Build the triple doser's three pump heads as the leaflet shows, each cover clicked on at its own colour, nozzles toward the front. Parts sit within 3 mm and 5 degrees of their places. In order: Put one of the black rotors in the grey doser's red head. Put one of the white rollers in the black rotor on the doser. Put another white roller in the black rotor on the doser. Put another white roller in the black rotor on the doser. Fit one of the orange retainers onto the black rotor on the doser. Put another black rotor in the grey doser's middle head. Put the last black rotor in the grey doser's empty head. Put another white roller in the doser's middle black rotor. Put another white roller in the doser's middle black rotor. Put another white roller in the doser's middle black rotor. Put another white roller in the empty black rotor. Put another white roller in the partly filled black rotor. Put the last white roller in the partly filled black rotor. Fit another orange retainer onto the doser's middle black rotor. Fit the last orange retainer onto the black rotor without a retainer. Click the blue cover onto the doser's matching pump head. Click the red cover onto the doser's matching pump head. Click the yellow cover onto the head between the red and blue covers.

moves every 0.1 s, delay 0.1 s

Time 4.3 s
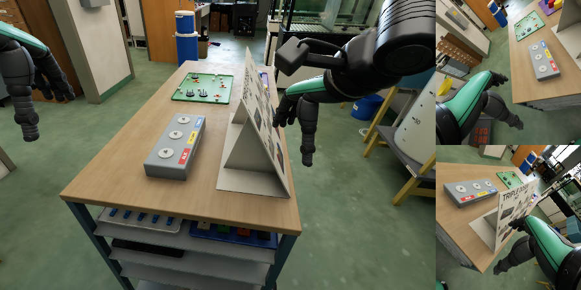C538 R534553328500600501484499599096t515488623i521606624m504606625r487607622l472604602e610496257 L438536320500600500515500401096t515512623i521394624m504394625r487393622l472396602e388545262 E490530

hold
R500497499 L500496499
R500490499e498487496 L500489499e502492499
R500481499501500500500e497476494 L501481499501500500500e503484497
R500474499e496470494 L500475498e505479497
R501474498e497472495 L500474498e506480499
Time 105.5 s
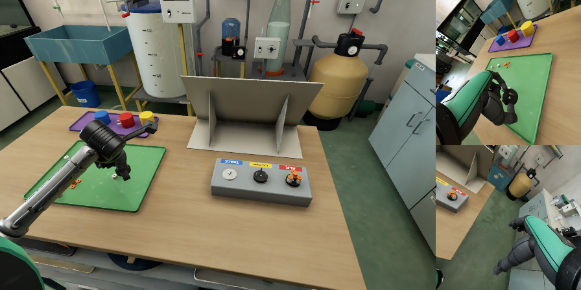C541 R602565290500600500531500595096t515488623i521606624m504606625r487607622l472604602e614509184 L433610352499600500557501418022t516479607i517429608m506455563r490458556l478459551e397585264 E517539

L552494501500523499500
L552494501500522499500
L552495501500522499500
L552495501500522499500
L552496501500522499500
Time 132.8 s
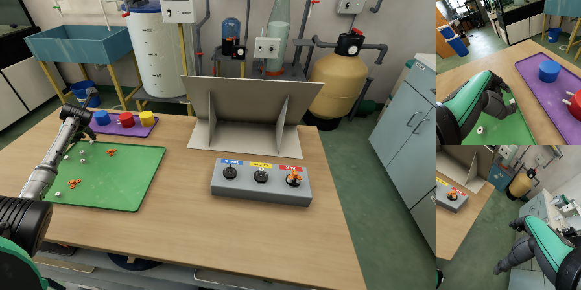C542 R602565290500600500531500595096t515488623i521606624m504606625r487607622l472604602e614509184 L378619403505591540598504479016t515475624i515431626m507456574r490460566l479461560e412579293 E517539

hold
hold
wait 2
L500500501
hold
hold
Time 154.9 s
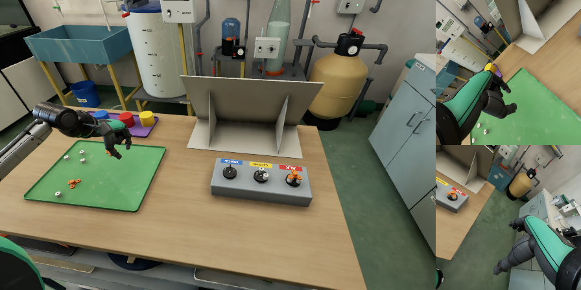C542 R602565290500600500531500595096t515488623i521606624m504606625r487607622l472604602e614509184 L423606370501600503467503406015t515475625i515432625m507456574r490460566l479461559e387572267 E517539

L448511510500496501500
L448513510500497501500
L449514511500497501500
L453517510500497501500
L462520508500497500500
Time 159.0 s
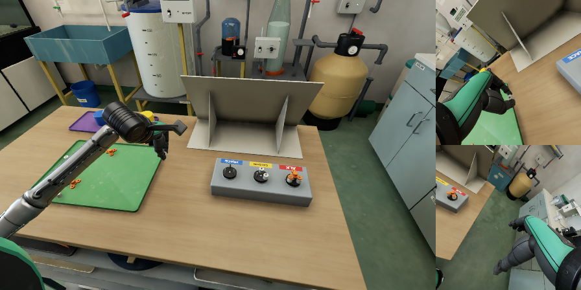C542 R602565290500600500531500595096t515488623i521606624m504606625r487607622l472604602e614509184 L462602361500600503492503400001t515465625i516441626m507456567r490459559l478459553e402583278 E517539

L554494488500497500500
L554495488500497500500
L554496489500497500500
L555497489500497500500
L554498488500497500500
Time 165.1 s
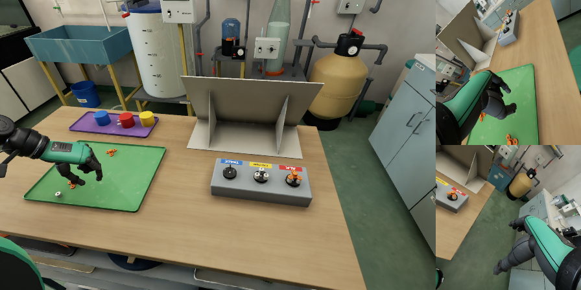C541 R602565290500600500531500595096t515488623i521606624m504606625r487607622l472604602e614509184 L406611345504600502405504470015t515475624i515432625m506457574r490460566l479461560e380565258 E517539

L449517498498517501500
L456518498499514501500
L466518497499510501500
L482517497
L494514499499502501500
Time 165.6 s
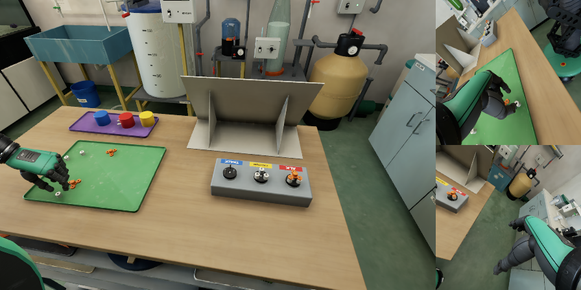C541 R602565290500600500531500595096t515488623i521606624m504606625r487607622l472604602e614509184 L381620345504600501400504496015t515475624i515432625m506457574r490460566l479461560e382560271 E517539

L500508499
L501503500
hold
hold
hold
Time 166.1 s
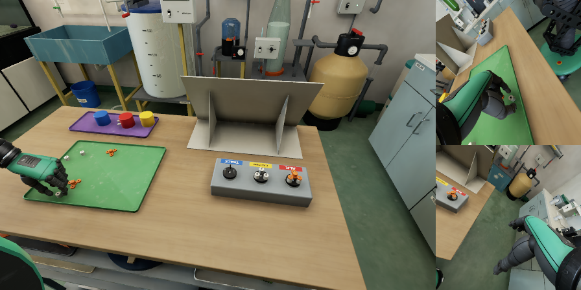C541 R602565290500600500531500595096t515488623i521606624m504606625r487607622l472604602e614509184 L379624345503600500400503498015t515475624i515432625m506457574r490460566l479461560e383561273 E517539

hold
hold
L500500500
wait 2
L500501500t500496500i500505500
L499502500
Lt500496500
L500500500t500496500i500505500
Li500505500
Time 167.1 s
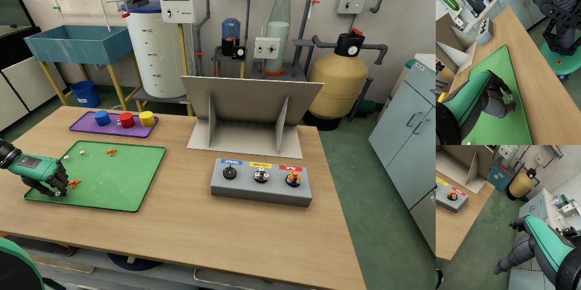C541 R602565290500600500531500595096t515488623i521606624m504606625r487607622l472604602e614509184 L379625345503600500400503498009t515471624i515437625m506457574r490460566l479461560e383561274 E517539

Lt500497500i500505500
Lt500497500i501505500
Lt500496500i501505500
Lt500499500i500502499
L500499500t501495499i501506498m500500498r500500498l500500498
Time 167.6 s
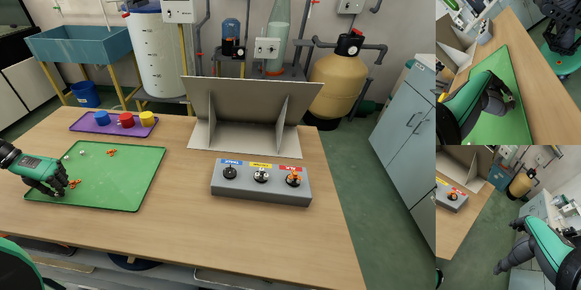C541 R602565290500600500531500595096t515488623i521606624m504606625r487607622l472604602e614509184 L379625345503600500400503498003t515468624i516442626m506457574r490460566l479461560e383561273 E517539

L500495500m500500497r500500497
L502489500t501493498i501506498l501500497
L512484501t500493498m500500497r500500497e493491492
L524481502m500500497r500500497l501499498
L536480503m500500497l500500498
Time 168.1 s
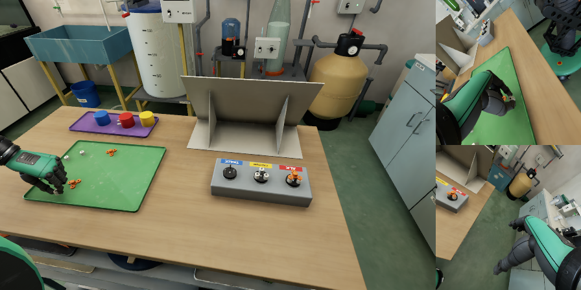C542 R602565290500600500531500595096t515488623i521606624m504606625r487607622l472604602e614509184 L382620345503600500400503498002t515467624i516443625m506456571r490460563l479461557e382559272 E517539

L545481504
L549484505m500500497r500499498l500499498
L551486506
L552487506501499499500e500500501
L552487505
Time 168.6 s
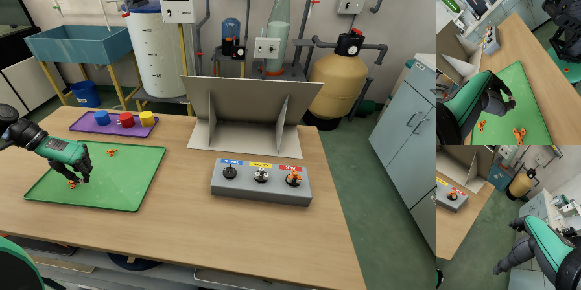C541 R602565290500600500531500595096t515488623i521606624m504606625r487607622l472604602e614509184 L405611347503600500400503498002t515467624i516443625m507456567r491459559l479459554e380559268 E517539

L552488505
L552489506
L552490506
L552491506
L553491506
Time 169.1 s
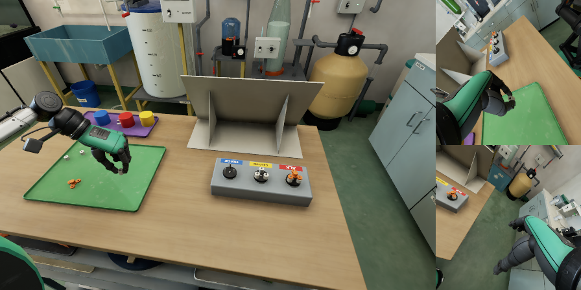C542 R602565290500600500531500595096t515488623i521606624m504606625r487607622l472604602e614508184 L434604349503600500400503497002t515467624i516443625m507456566r491459559l479459554e382558273 E517539

L553492506501499499500
L553492507
L554493507
L554494506
L554495505
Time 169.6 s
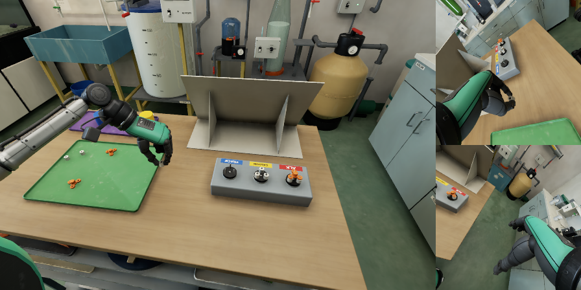C542 R602565290500600500531500595096t515488623i521606624m504606625r487607622l472604602e614508184 L463600351503600500400503497002t515467624i516443625m507456566r491459559l479459554e393567285 E517539

L553495506
L553496506
L553499505501499499500
L551501505
L543504504
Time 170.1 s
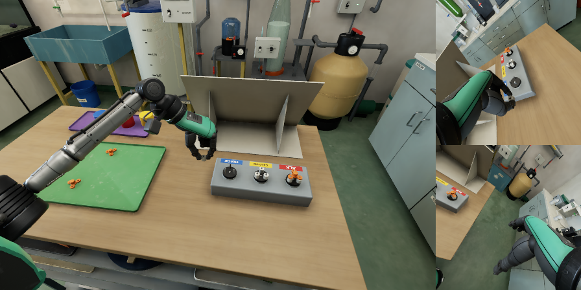C542 R602565290500600500531500595096t515488623i521606624m504606625r487607622l472604602e614508184 L492598354503600500400503497002t515467624i516443625m507456566r491459559l479459554e411574297 E517539

L534508503
L520510502
L508510501
hold
L500502500
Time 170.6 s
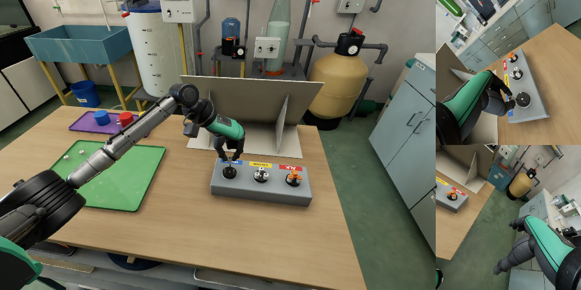C542 R602565290500600500531500595096t515488623i521606624m504606625r487607622l472604602e613508184 L507602355504600500400504496002t515467624i516443625m507456566r491459559l479459554e423576301 E517539

hold
hold
hold
Le506505498
Le512512494
Le516515493
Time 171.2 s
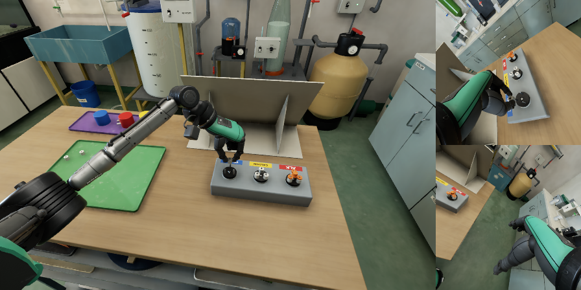C542 R602565290500600500531500595096t515488623i521606624m504606625r487607622l472604602e614508184 L507603355504600500400504496002t515467624i516443625m507456566r491459559l479459554e424577301 E517539

Le513511495
hold
L500499500500500501500
hold
hold
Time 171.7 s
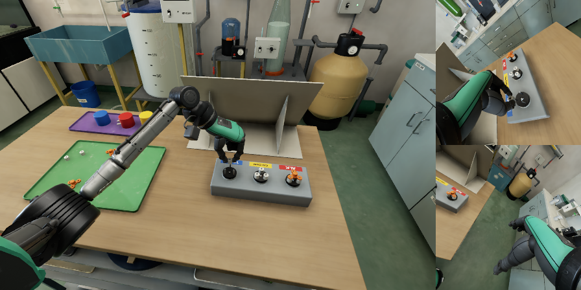C541 R602565290500600500531500595096t515488623i521606624m504606625r487607622l472604602e614509184 L507603355504600500400504496002t515467624i516443625m507456566r491459559l479459554e428582298 E517539

L500500500
hold
L501500499
L502502498
L501506499
L500506500
hold
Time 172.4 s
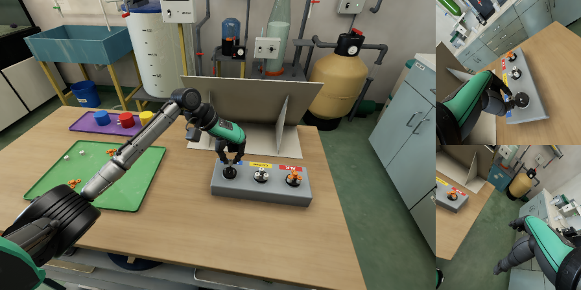C541 R602565290500600500531500595096t515488623i521606624m504606625r487607622l472604602e614509184 L508605355503600500400503496002t515467624i516443625m507456566r491459559l479459554e429582298 E517539

hold
hold
L500505500
L500509500
L500510499
L499508499
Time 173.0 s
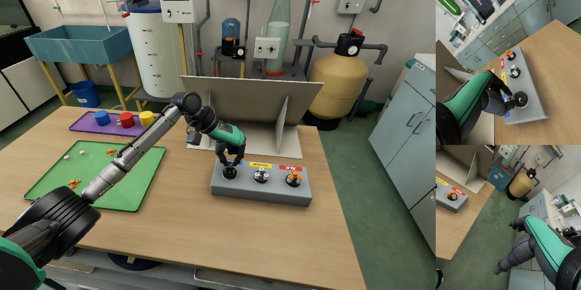C541 R602565290500600500531500595096t515488623i521606624m504606625r487607622l472604602e614509184 L508607355503600500400503496002t515467624i516443625m507456566r491459559l479459554e429583297 E517539

L499504500
hold
hold
L500499500t501496499i500504499
Lt500499500i500501500
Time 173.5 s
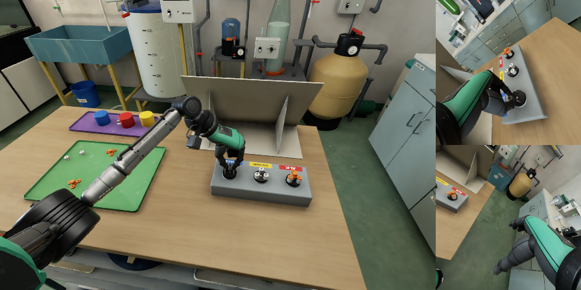C541 R602565290500600500531500595096t515488623i521606624m504606625r487607622l472604602e614509184 L508609355503600500400503496002t515467624i516443625m507456566r491459559l479459554e428583297 E517539

Lt500501500i500499500
L500499500t500501500i500499500
L500498500t500502500i500498500
L500496500t500502500i500498500
L500492500t500506500i499493500m500500501r500500501l500500501
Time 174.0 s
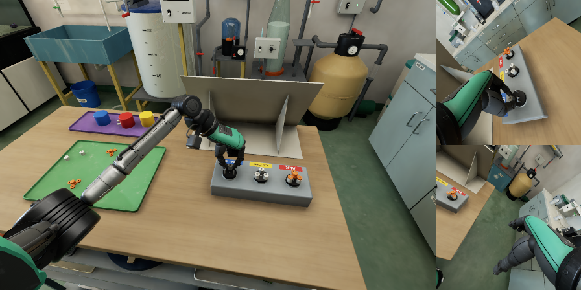C541 R602565290500600500531500595096t515488623i521606624m504606625r487607622l472604602e614509184 L508609355503600500400503496005t515469624i516441626m507456566r491459559l479459554e428583297 E517539

L498489501500499500500i499492500m500500504r500501504
L489486503500497500500m500500505l500501502
L477486505500495500500m500500505r500500504
L463490508500491500500m500501503r499500503l500500502
L454494511500488500500m500500502l500500502
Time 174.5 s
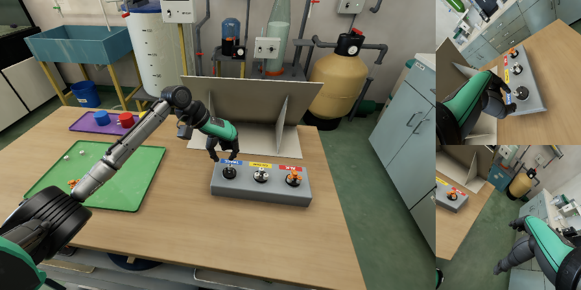C541 R602565290500600500531500595096t515488623i521606624m504606625r487607622l472604602e613509184 L501602357503600501401503490015t515474624i515432626m507456572r491460563l479460556e425582297 E517539

L450497512500486500500m499500502r500500502
L449499512499486500500l500500502
L449501513499486500500r500500501
L450502513500485500500l500500501
L450503512500485501500l500501501
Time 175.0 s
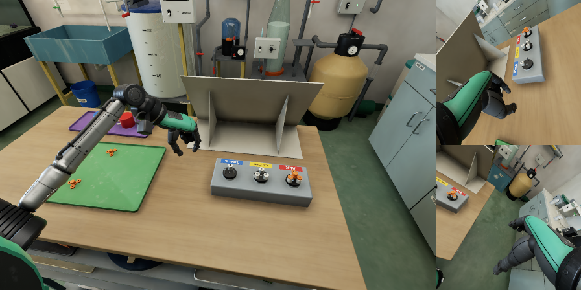C541 R602565290500600500531500595096t515488623i521606624m504606625r487607622l472604602e614509184 L474601364504600501407504464015t515474624i515432626m506457574r490460566l478460558e409580290 E517539

L449503512500486501500e482496485
L449504512500486500500
L450505512500486500500l501500500
L450505512500486501500
L450505512500486501500
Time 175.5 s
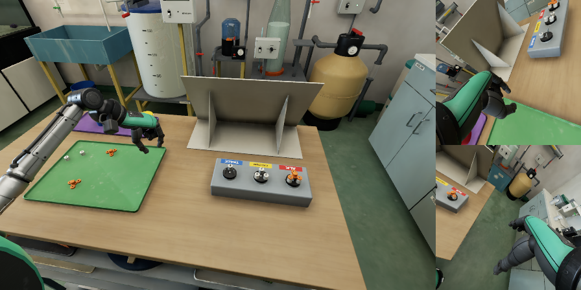C541 R602565290500600500531500595096t515488623i521606624m504606625r487607622l472604602e614509184 L446604371504600502420504440015t515474624i515432626m506457574r490460566l479461559e399577282 E517539

L449506512500486501500
L450507512500486501500
L450507512501486501500
L450508512501485501500
L450509512500485501500
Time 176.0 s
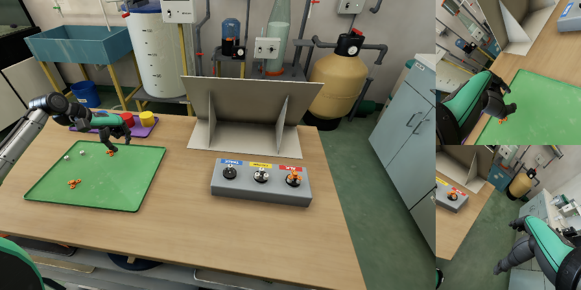C541 R602565290500600500531500595096t515488623i521606624m504606625r487607622l472604602e614509184 L418608378503600503439504421015t515474624i515432626m506457574r490460566l479461559e394574278 E517539

L450510512500486501500
L451510513500486501500
L451511512500486501500
L452513512500486501500
L455515511501486501500
